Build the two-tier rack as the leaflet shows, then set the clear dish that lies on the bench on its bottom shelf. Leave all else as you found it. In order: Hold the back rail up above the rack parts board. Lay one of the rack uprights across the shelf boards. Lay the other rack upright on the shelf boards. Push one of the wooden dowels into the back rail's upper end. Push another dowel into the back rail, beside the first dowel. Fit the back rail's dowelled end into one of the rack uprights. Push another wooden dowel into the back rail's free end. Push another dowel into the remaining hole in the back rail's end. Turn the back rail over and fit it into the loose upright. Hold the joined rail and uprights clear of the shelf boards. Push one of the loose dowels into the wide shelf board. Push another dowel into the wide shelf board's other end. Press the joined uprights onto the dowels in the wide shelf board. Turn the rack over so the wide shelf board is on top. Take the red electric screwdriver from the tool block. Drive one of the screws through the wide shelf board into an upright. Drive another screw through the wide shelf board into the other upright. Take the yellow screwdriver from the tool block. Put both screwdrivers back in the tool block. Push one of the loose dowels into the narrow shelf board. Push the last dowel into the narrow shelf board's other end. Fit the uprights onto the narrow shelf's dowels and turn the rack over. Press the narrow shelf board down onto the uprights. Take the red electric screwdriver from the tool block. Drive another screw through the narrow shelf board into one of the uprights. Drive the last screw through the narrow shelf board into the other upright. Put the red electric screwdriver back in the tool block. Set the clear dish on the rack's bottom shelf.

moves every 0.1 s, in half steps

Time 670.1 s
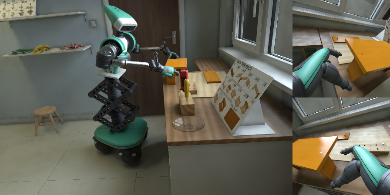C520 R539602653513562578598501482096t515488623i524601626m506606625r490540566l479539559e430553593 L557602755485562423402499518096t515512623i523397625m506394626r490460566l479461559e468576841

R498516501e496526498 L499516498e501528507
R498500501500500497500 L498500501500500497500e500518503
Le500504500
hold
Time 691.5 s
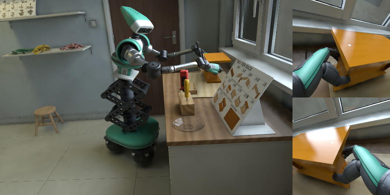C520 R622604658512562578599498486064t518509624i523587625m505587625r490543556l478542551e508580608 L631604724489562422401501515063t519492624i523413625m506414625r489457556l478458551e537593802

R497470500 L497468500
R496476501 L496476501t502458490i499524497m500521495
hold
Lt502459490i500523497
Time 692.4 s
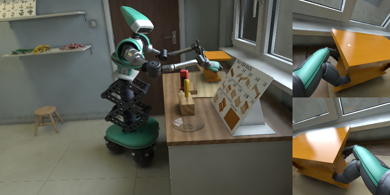C520 R622600658512561578599498486064t518509624i523587625m505587625r490543556l478542551e508578608 L631600724489562422401501515063t519492625i523413625m505414625r489457556l478458551e538592802

R498492501500500500500 L497490500
R498478501500500503500 L497478500501498502500
R497464500 L497464500500498503500
R496452501 L497452500
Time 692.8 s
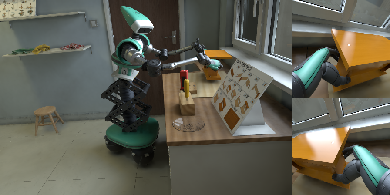C520 R622596657511562578599500486064t518509624i523587625m505587625r490543556l478542551e509576608 L631595724488561422401499514064t519492625i524414625m505414625r489457556l478458551e539590802

R496446501501500502500 L498444501498498501500t504457490
R498440501503500507500t505544489 L498438501498498507500
R498440501507500515500 L498442501497498515500
R496448501513500523500 L496448501494498525500
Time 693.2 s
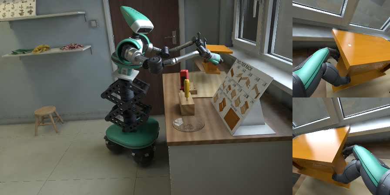C520 R622585657506559580599509486064t519509624i523587625m505587625r490543556l478542551e511571608 L631584724484559421401491514064t519492625i524414625m505414625r489457556l478458551e542585801

R493460501515502529500 L494460502492498532500
R493470501515502532500 L493470501492498535500
R491476502515504532500 L491478502492496535500
R488482502516504533500 L488480502494496533500t505457490
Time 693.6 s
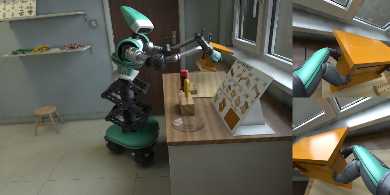C520 R620579658495549587593533487063t520509624i523587625m505587625r490543556l478542551e515567611 L630579724471549418407467513063t519492625i524414625m505414625r489457556l478458551e546579798

R487484503516506533500 L487484503494496533500
R484486503515506532500 L486486501494494533500
R483488504515506532500 L484490503493492536500
R483492504515506532500 L481490502495492535500t504457489i498524497
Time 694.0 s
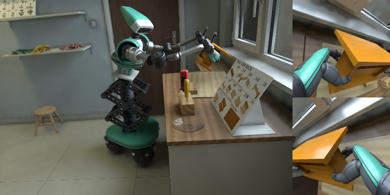C520 R617577658488537592582556488063t520509625i522588625m505587625r490543556l478542551e518564613 L627576725463537415418444512063t521492625i524413625m505414625r489457556l478458551e548576796

R480494503514508533500 L481494502495492535500
R477496503514508533500 L478496502495492535500
R477498503514510533500 L477498503495492535500t504455488i499526497m501522495e501506494
R475498504514510533500 L477498503496492534500
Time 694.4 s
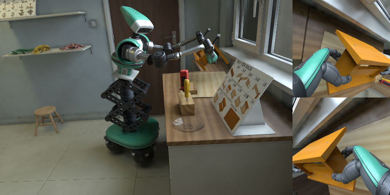C520 R613577659487524596565575490063t522509625i522588625m505587625r490543556l478542551e519564614 L623576726459524412435425510063t522491624i523413625m505414625r489457556l478458551e549576795

R475500504511510532500 L476500502498490535500
R474498506511510532500 L474498503499490534500t502455487i499528496
R471498505511510532500 L473500504499490534500
R471498505511512532500t500544488i500476497 L471498503499488534500t501455488
